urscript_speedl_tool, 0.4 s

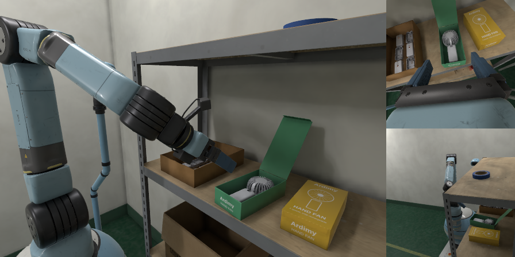R 57 208 505, 64 61 46, 58 0 -82, 94. Camera 379, 0 24 97, 100 1 0

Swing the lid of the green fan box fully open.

halt
